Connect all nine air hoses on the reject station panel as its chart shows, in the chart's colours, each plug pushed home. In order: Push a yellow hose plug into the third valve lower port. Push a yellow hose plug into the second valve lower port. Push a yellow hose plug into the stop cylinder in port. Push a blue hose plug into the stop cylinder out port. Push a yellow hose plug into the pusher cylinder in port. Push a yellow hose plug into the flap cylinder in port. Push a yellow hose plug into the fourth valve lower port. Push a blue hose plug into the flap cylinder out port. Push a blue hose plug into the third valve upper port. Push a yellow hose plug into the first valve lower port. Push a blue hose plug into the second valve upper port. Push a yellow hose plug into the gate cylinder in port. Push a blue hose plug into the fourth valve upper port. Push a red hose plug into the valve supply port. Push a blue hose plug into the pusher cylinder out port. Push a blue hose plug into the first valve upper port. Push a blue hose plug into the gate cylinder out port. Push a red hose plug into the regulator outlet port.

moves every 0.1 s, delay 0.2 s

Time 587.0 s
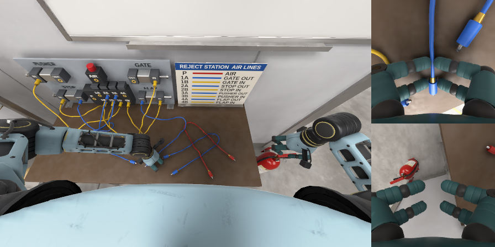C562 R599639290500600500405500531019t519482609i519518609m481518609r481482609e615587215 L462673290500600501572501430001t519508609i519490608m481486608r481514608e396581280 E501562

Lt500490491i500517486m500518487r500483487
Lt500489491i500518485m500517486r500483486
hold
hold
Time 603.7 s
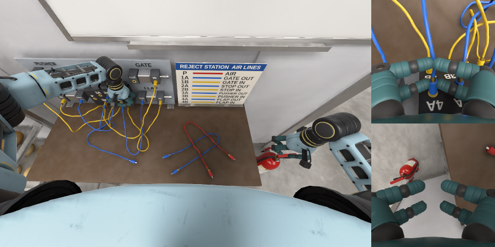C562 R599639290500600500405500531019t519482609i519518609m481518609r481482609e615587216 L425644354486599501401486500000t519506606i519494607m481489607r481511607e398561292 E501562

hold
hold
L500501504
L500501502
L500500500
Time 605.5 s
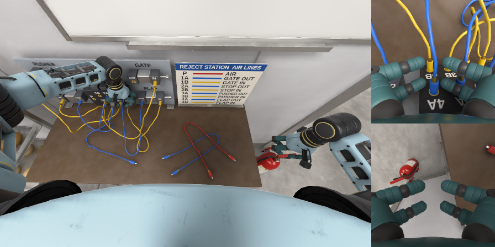C562 R599639289500600500405500531019t519482609i519518609m481518609r481482609e615587214 L425644352486599501401486500021t519519609i519482609m481482609r481519609e397561289 E501562

hold
L500491496
L502479493
L505464487
L508454479500501500500
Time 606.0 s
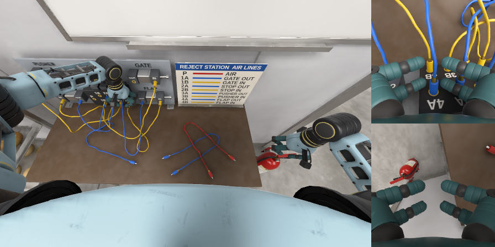C562 R599639289500600500405500531019t519482609i519518609m481518609r481482609e615587214 L425642351486599501401486500020t519518609i519482609m481482609r481519609e396560288 E501562

L515451466500506500500
L522454453500513499500e480480479
L528464442499522499500
L533475436498530499500
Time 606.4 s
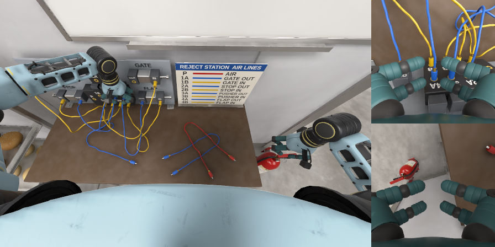C562 R599639289500600500405500531019t519482609i519518609m481518609r481482609e615587214 L429627344487599503401486503020t519518609i519482609m481482609r481519609e390554282 E501562

L540489436497536499500
L548501441497541498500
L555511449497544498500
L561518456497547498500
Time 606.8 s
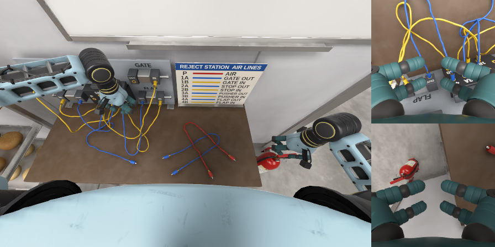C562 R599638290500600500405500531019t519482609i519518609m481518609r481482609e615587215 L443619321490599507411487544020t519518609i519482609m481482609r481519609e385552277 E501562

L563522461497548498500e529508535
L563523465497548498500
L562523466497549498500
L561522467496549498500
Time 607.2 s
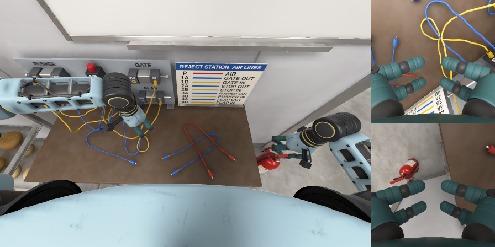C562 R599639290500600500405500531019t519482609i519518609m481518609r481482609e615587215 L462625309494599508442490581020t519518609i519482609m481482609r481519609e394554287 E501562

L561523467496549499500
L562523467497549499500
L563524466497549499500
L564524465497548499500
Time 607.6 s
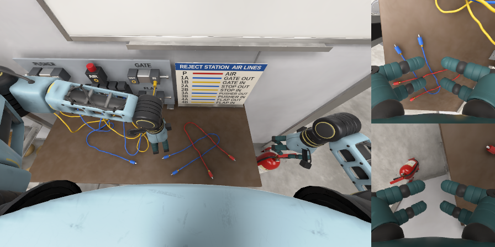C562 R599639290500600500405500531019t519482609i519518609m481518609r481482609e615587215 L485634296499600505503495600020t519518609i519482609m481482609r481519609e412560300 E501562

L565524465498547500500
L565526465498545500500
L563530464499542500500
L560534465499539500500
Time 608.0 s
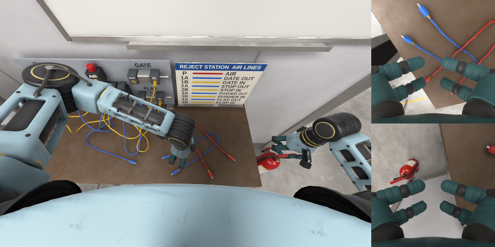C562 R599639290500600500405500531019t519482609i519518609m481518609r481482609e615587215 L507643285500600502556498583020t519518609i519482609m481482609r481519609e437566306 E501562

L552537467499532500500
L542537471499526499500
L530533478500516499500
L520525484500509498500
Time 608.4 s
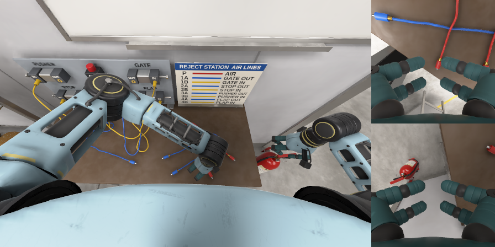C562 R599639290500600500405500531019t519482609i519518609m481518609r481482609e614587215 L526655274499600500584501554020t519518609i519482609m481482609r481519609e459574301 E501562

L511515491
L504507495
hold
hold
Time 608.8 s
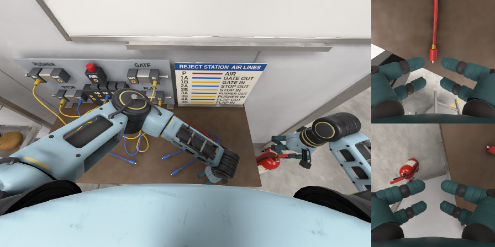C562 R599639290500600500405500531019t519482609i519518609m481518609r481482609e615587215 L531662270499600500588501548020t519518609i519482609m481482609r481519609e466578297 E501562

hold
L495504507500502500500
L490510516500503500500
L487519521501504500500
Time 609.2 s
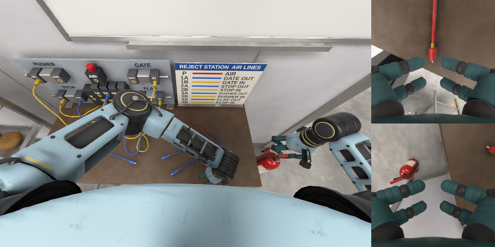C562 R599639290500600500405500531019t519482609i519518609m481518609r481482609e615587215 L531662271500600500588500547020t519518609i519482609m481482609r481519609e465578297 E501562

L487525520501504500500
L491528513
L495526506e496518492
L498517501e497516492
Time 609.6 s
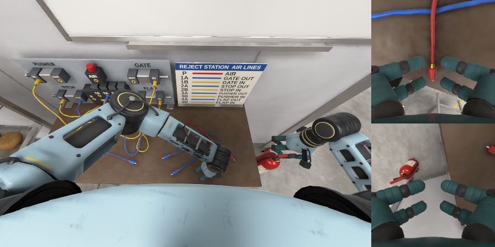C562 R599639290500600500405500531019t519482609i519518609m481518609r481482609e615587215 L527670277500600500590500543020t519518609i519482609m481482609r481519609e462580297 E501562

hold
Lt500496501i500504501m500504501r500496501
hold
Lt500496501i500504501m500504501r500496501
